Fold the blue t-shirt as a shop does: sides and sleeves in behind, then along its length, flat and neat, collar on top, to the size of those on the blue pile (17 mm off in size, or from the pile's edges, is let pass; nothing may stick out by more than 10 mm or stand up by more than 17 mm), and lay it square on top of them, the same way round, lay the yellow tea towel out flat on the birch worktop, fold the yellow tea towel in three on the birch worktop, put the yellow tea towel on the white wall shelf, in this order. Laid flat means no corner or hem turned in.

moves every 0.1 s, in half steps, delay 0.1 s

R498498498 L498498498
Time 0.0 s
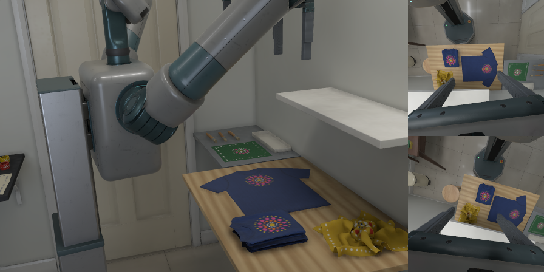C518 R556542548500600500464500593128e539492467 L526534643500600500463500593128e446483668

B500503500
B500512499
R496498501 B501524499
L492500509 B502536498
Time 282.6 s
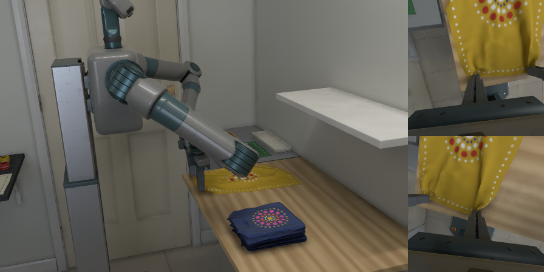C518 R487690660502599515534514407003e520623572 L478691702507599491524489404002e477589784

hold
hold
R500500498500500500511
R501500496500500500523
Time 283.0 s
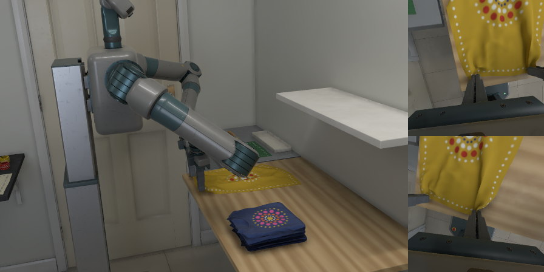C518 R487690660502599515534514407005e520623572 L478691702507599491524489404002e476589784

R501500494
R499498492500500500506 L500498498
R498492491
R496484491
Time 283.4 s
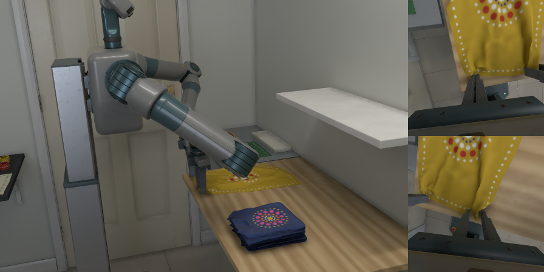C518 R488690659502599515534514407032e520623571 L478691702507599491524489404002e476589784

R494472491
R494462489
R494454487
R495450483500500500503e517472495
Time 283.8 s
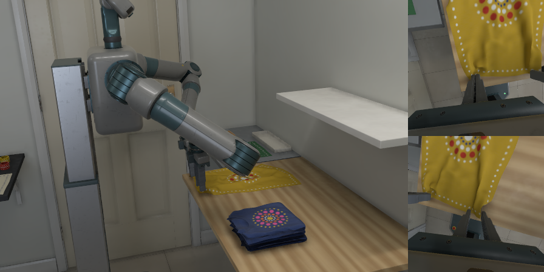C518 R487685657502599515534514407032e521622570 L478691702507599491524489404002e476589784

R498454479
R500462478
R499476484
R500488490
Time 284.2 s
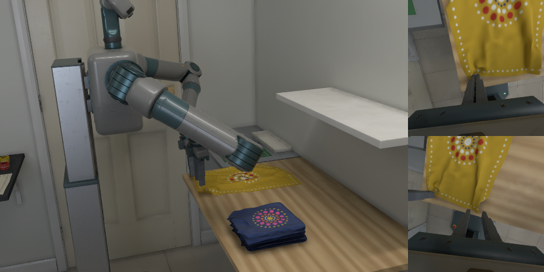C518 R487678654502599516534514407035e523618569 L478691702507599491524489404002e476589784

hold
hold
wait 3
R504498501498500500500
R510500500496502499500
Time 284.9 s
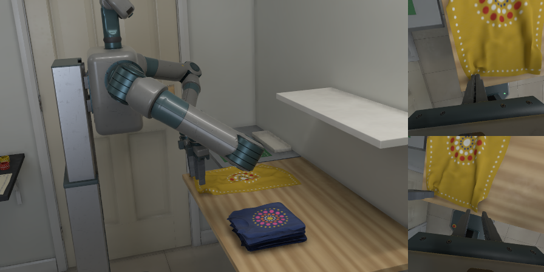C518 R487677653501599515534514407035e523617568 L478691702507599491524489404002e476589784

R518500499494502501500
R525502498494504501497
R533504500492506501500
R535508498489506502500
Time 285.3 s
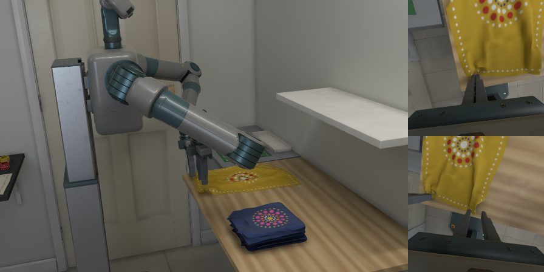C518 R490678653501599512532511406032e524616568 L478691702507599491524489404002e477589784

R536512501489508502500
R537514499487508502500
R533518500487508502500
R531522500488508500500
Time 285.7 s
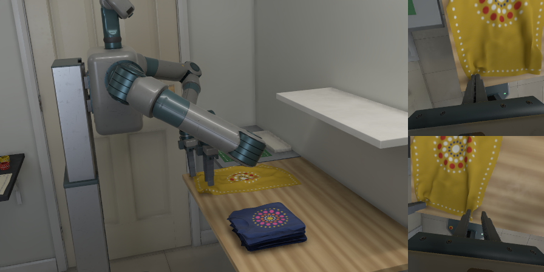C518 R497680653500600505528505404032e525614570 L478691702507599491524489404002e477589784

R524528500492506501500e501500514
R520534502e501500508
R514536503e495508503
R510536502
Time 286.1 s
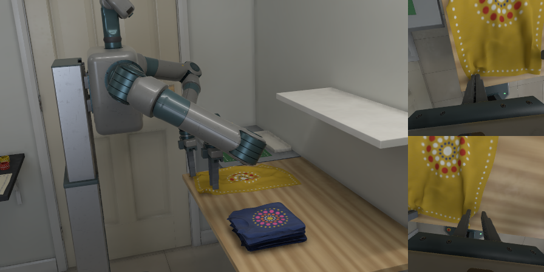C518 R501685654500600500525501403032e526614572 L478691702507599491524489404002e476589784

R504534501
R502530498
R500524498
R498516500
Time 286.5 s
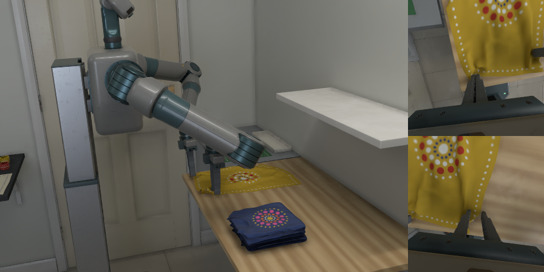C518 R502691654500600501525501403032e524617572 L478691702507599491524489404002e476589784

R498508500
R498504500
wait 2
R498502500496500499500
R498502500492500499500
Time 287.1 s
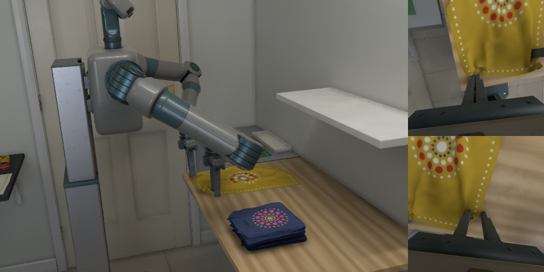C518 R502692654500600501525501403032e524618572 L478691702507599491524489404002e476589784

R498502500491500496500
R498504500491500496500
hold
hold
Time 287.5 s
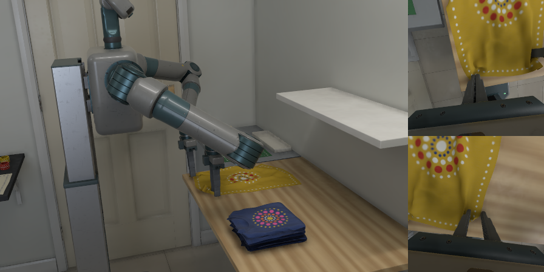C518 R502692654501600497525497403032e524618575 L478691702507599491524489404002e477589784

R498506498
hold
L498498500
hold
R499506496
R499504494
R500504490
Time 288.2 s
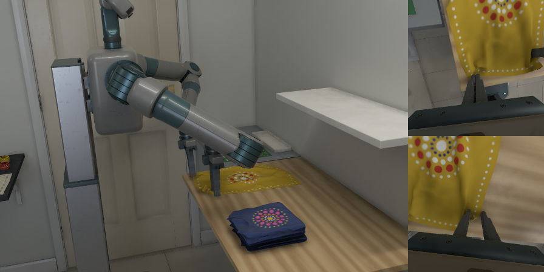C518 R502692654501600496525496403032e524618576 L478691702507599491524489404002e476589784

R503502486
R504502480
R504502478
R502502478
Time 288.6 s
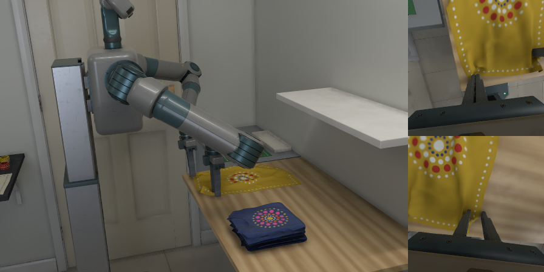C518 R503692652501600496525496403032e524618574 L478691702507599491524489404002e476589784

R502504476
R502504476
R502504476
R502504476
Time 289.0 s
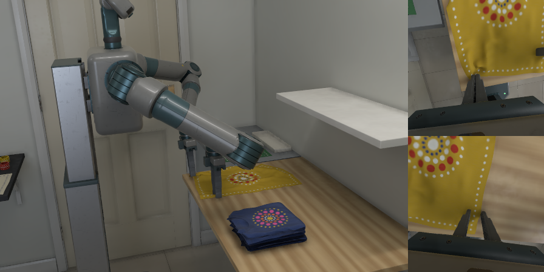C518 R503692649501600496525496403032e524617571 L478691702507599491524489404002e476589784

R502504476
R502504478
R499504482
R499504486
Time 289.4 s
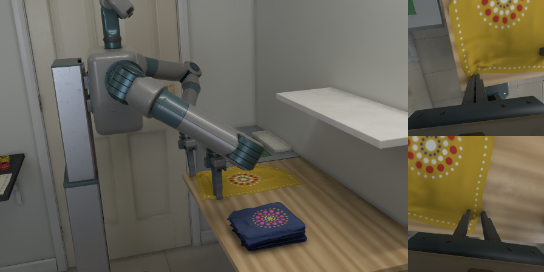C518 R504692646501600496525496403032e523616567 L478691702507599491524489404002e476589784

hold
hold
hold
hold
L498500502502506498500
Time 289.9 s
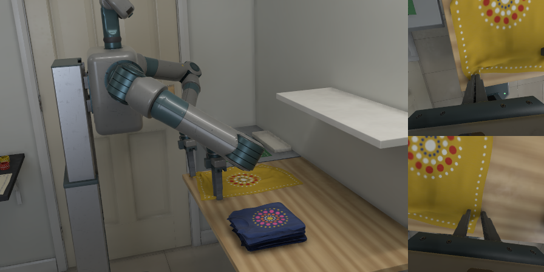C518 R504692645501600496525496403032e523616566 L478691702507599491524489404002e476589784

L495500503504514499500e500502500
L495498507504522499500e493504503
L494498509506528499500e495502505
L494498511506534499500e493502505
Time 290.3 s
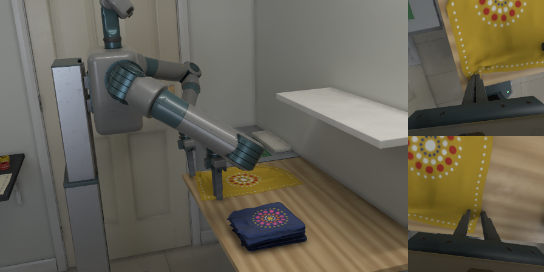C518 R504692645501600496525496403032e523616566 L477691703507599492516491402002e476589784

L494498511506538499500e491506504
L492498511506538499500
L492500511506534499500
L494500509506530499500e507492495
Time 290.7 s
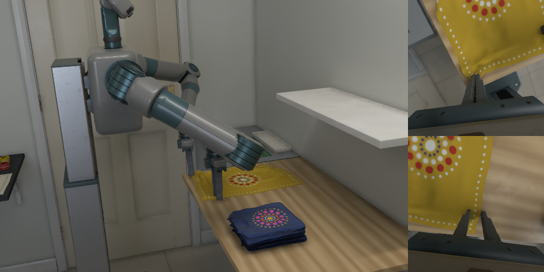C518 R504692645501600496525496403032e523616566 L476691705506600494495495400002e475590785

L497498508506524499500e502498498
L497498504504516499500
hold
hold
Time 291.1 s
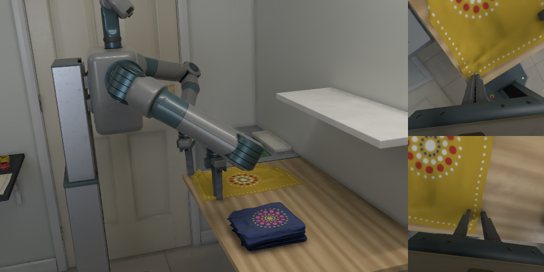C518 R504692645501600496525496403032e523616566 L476691706506600496483497402002e475589785

hold
L498502500504500503500
L498502498505500505511
L498504498505500505500
L498502498504500503506
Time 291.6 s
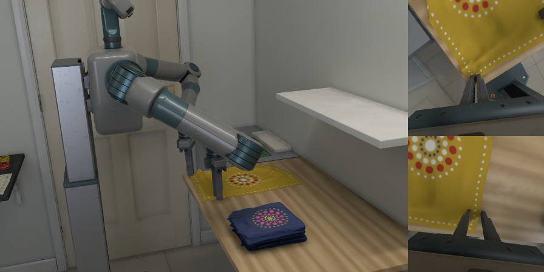C518 R504692645502600496525496403032e523616566 L476692706505600498481499402013e476589784

L500502500
L498500502502500500506
hold
L498498502500500500503
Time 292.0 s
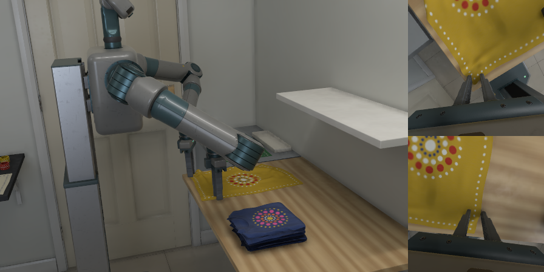C518 R504692645501600496525496403032e523616566 L476692706504600499482500402025e478589783

L498494500
L500490500
L500480500500498500500
L500474500502496500500
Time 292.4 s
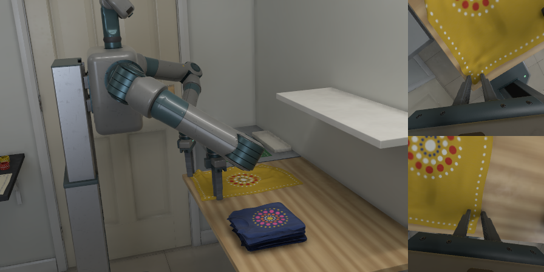C518 R504692645501600496525496403032e523616566 L476692706504600499481500402028e477589783

L500466500
L502462498502494500497
L508460501502492500497
L514462503502488498500
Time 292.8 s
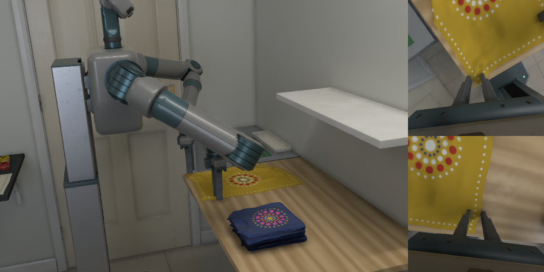C518 R504692645501600496525496403032e523616566 L476687706504600500484501401024e478586783

L527462507502486498500
L541464510501482496494
L558466515501480496500
L574468518499480494496
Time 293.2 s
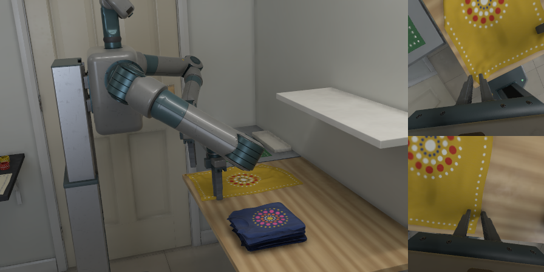C518 R504692645501600496525496403032e523616566 L480680707505600501491502400019e479581784

L583472522499478494500
L589478523499476494500
L589488523499476494500
L590494521499474494495
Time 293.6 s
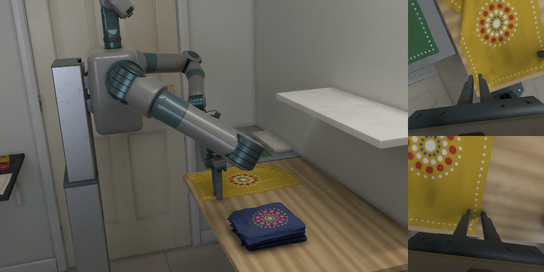C518 R504692645501600496525496403032e523616566 L493676711508600502504501400015e478575786

L592496521499474494500
L592498521499472494500
L594500519499472492500
L592500519498472491497
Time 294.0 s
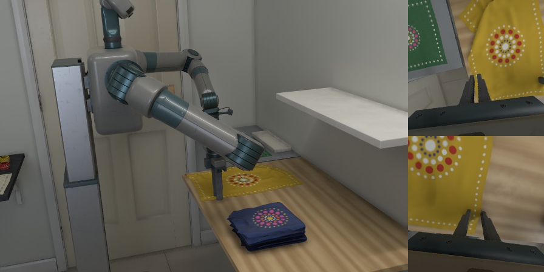C518 R504692645501600496525496403032e523616566 L509675714510599502519500402010e478573786

L592500519498472491500
L592500519497472493495
L590502519499474494500
L587502516499474494500e523504476
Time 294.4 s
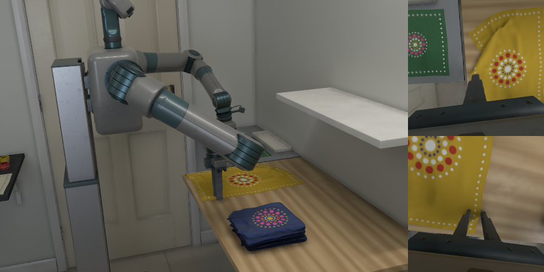C518 R504692645501600496525496403032e523616566 L525676717514599503535498406000e480574784

L580504517499476494500e520506477
L577504514497478493500e518508479
L570510515497480495500e519512477
L565514512497482495500
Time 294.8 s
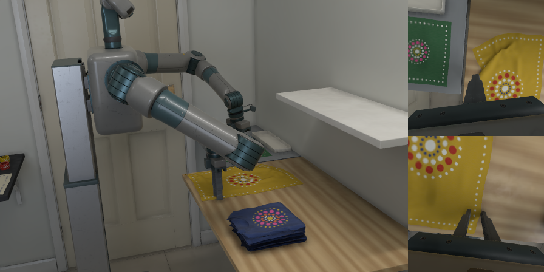C518 R504692645501600496525496403032e523616566 L539677720516599504548496413000e483575780

L559520511498482498500
L553522510498484498500
L548522507498486498500
L540520505498488498500
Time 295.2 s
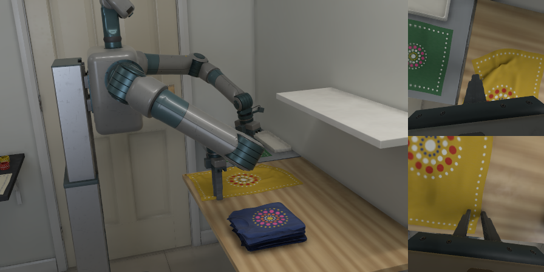C518 R504692645501600496525496403032e523616566 L550680722516599504557494418000e486578776

L534518504498490498500
L526514503498492498500
L518508503
hold
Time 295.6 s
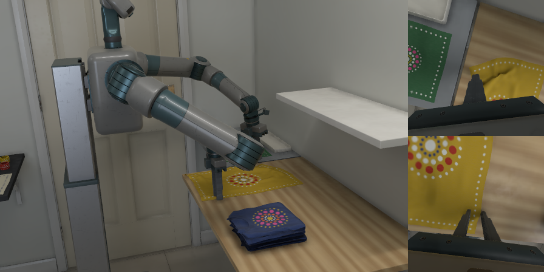C518 R504692645501600496525496403032e523616566 L556683723517599504562493422000e488581773

hold
hold
hold
L502504502
L505510505
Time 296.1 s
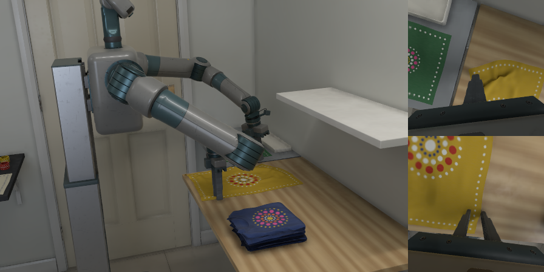C518 R504692645501600496525496403032e523616566 L557684723517598504563492423000e489581773

L509518508
L511522508
L511526506
L509528504
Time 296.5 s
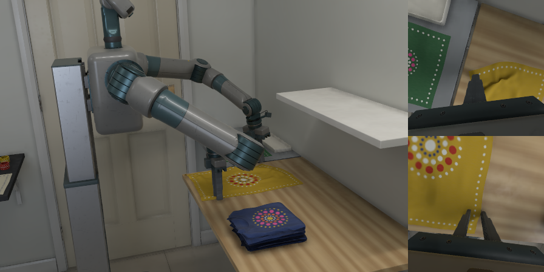C518 R504692645501600496525496403032e523616566 L559687725517598504563492423000e489583772

L504526501
L502522502
L502512502502502500500
L505504505502504500500
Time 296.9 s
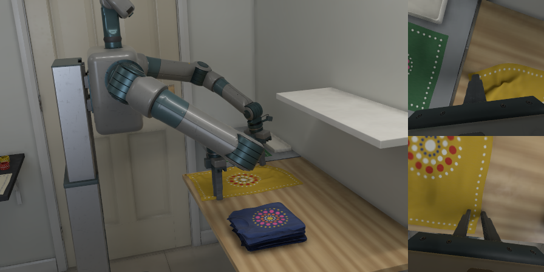C518 R504692645501600496525496403032e523616566 L560692725517598504563492423000e489587770

L507502507502508500500
L510502510502510500500
L512502510502512500500
L514502511502512500500
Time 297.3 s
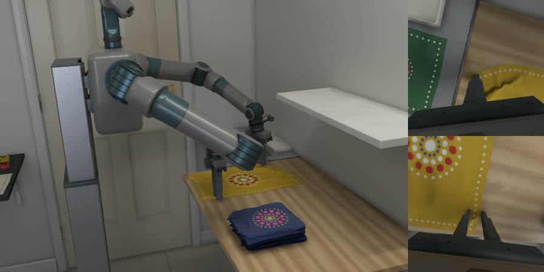C518 R504692645502600496525496403032e523616566 L562692726517599504559494420000e490587769

L514502511502514500500
L516500511502514500500
L518500513504516501500
L518502513504516499500
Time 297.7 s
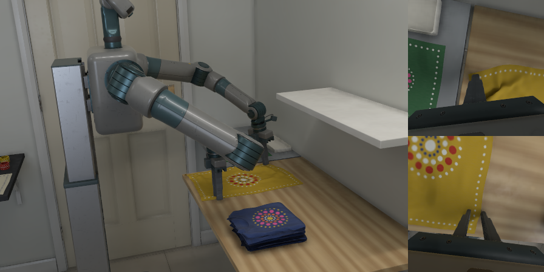C518 R504692645502600496525496403032e523616566 L564692728516599504553495415000e490587768

L518500513504518499500
L520500512504518501500
L520500512502518500500e513502482
L521500510502518500500
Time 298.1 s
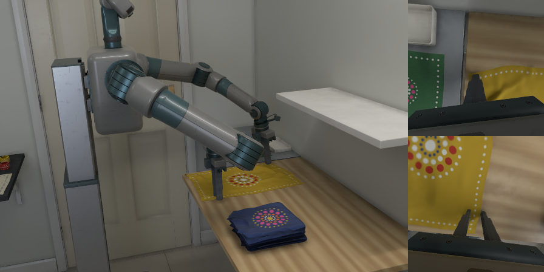C518 R504692645502600496525496403032e523616566 L568692730517599505544497410000e491587767

L521500510502518500500
L519500508504516501500
L519500508504516501500
L517500507504514499500
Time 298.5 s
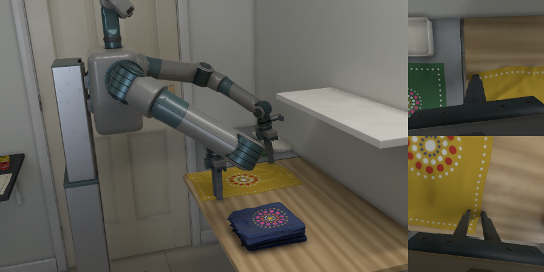C518 R504692645501600496525496403032e523616566 L571692732516599504535498406000e493587765

L515500507502514498500
L513500505502512498500
L511500504502510500500
L510500502502508500500
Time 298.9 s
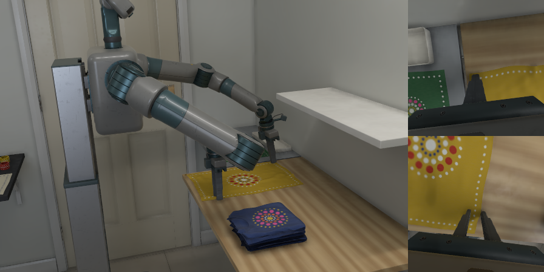C518 R504692645501600496525496403032e523616566 L574692733517598505528500404000e493588763

hold
hold
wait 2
R499498496 L498496500
R499492496 L498490500
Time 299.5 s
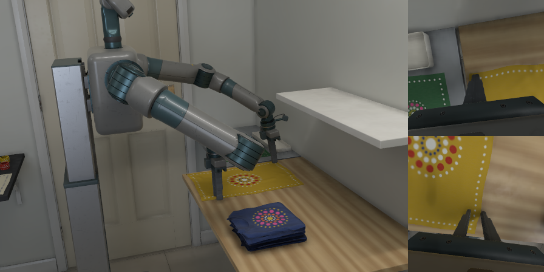C518 R504692645501600496525496403032e523616566 L575692733517598505525500403000e494588762

R498486498500500500500 L498484500
R498480500 L498478500
R498476500502500500500 L498474500
R498476500e509484498 L498472500
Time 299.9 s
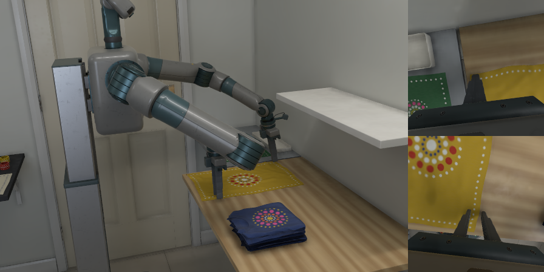C518 R504690644501600496525496403032e523615565 L575690733517598505525500403000e494587762

R498476500502496500500e511480498 L496470499498496500500
R498476500502490500500 L492472499498492502500
R496474499502484502500 L484470497498488502500
R494472499502480502500 L479468494498486502510
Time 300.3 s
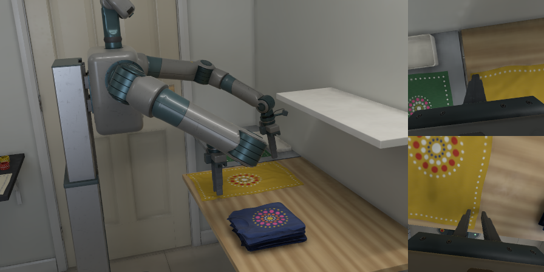C518 R504687644501600497527497404032e525612565 L575686733517599504527500404000e494584764

R494470501502478500500 L467464492497484504507
R494470501502476500500 L457464488495482503500e492472521
R492472501502476500500 L444464485495480503504
R492472501502474500500 L436466484495478503505
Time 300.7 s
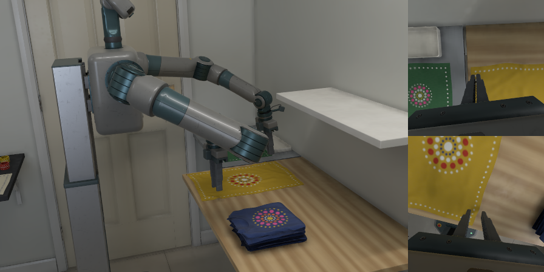C518 R503682645501600499540498408032e526609565 L570680732515599504537498407004e492580768

R490474500502474500500 L426468480495478505500
R488474500502472502500 L420470479495478505500
R488478500502472502500 L417474476495478505500
R490482500502470500497 L415480478497476506504
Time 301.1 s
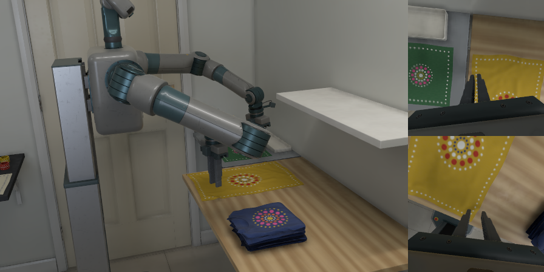C518 R502677645500600500554500416032e528606565 L558675729513599503548497413008e488575774

R488486500500466500500 L415486478497470506500e479488527
R488488498500462500500 L415490476495462505500e479492525
R488490500500460500500 L411494475495458505500e482494521
R488490500500458500500 L405496474495454505504
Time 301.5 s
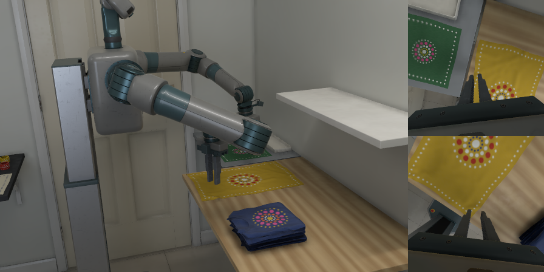C518 R500675645500600500570500428029e529603565 L544672725510599503564496423012e484573780

R488492500500458500500 L402496472497454506500
R486492499500458500500 L397496473497452506500
R486494499500458500500e510480510 L396496470497454506500
R486494499500458500500 L398496471495454505505
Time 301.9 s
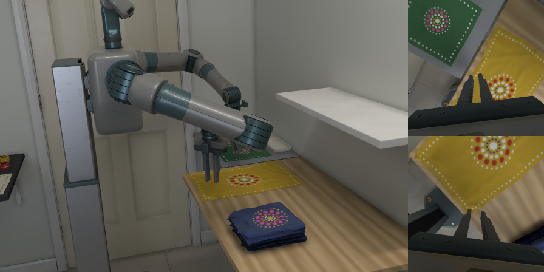C518 R498674645500600500585500447029e530601566 L528672721507600503582496443016e480573784

R488494500500458500500 L400496471495454505500
R488494500500460500500 L401498474495454505500
R488496500500460500500 L405498474497456508500e486516510
R486498497500462500497 L409498473497456506503e486516512
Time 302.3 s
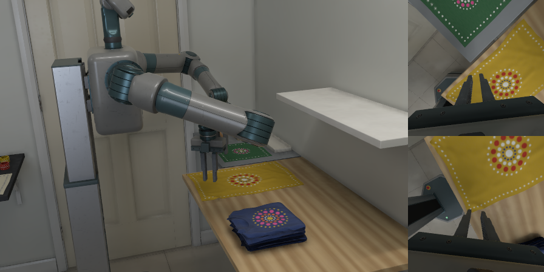C518 R497673645500600500595500469029e532598568 L511672716504600502594497467021e476576788

R488498498500464500500 L419498477497458506500e488514508
R490498498500466500500 L423500478497462504500
R490502500500468500500 L431504479497466504500
R490504500500470500500 L437506480500470502500
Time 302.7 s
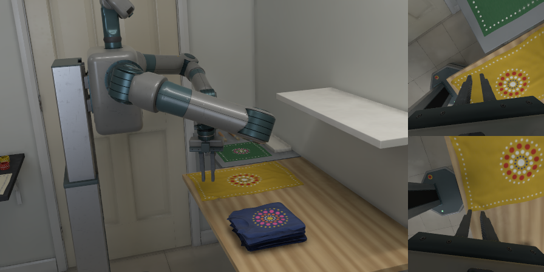C518 R495673645500600500600500490026e533596569 L497672713501600501600499490024e474578790

R492508501500474500500 L442510481500474502500
R492510499500476500500 L446514484500476500500
R492514499500478500500 L452516485500478500500
R492514499500478500500 L454518487500478500500
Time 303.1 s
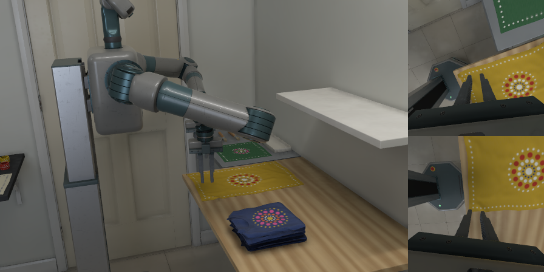C518 R494675645500600500600500506026e533596571 L488674710500600500600499506024e472583790

R492514501500480500500 L459516488500480500500
R494514499500482500500 L463516489500482502500
R494512499500484500500 L469514490500484500500
R496512499500486500500 L471514491500486500500
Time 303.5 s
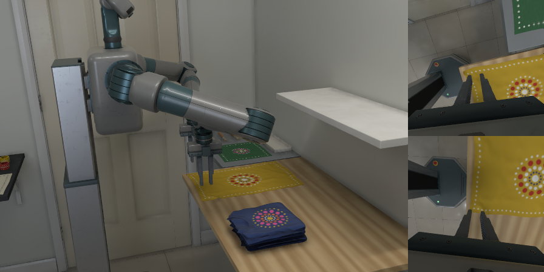C518 R493677645500600500598500517026e533597572 L482677708500600500598500517024e471588789

R496510499500488500500 L475512491500488500500
R496508499500490500500 L479510492500490500500
L487506495
hold
